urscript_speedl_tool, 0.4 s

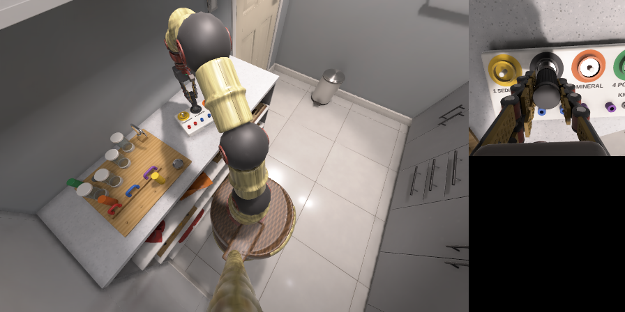R -231 653 696, 1 100 0, 80 0 61, 30. Base. Camera 795, 0 89 45, 100 0 0

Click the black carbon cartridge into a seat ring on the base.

speedl(in_tool([-0.001, 0.001, 0.030, 0.02, 0.01, 0.00]), a=5)
rq_move(213)
set_base([0.000, 0.000, 0.000])
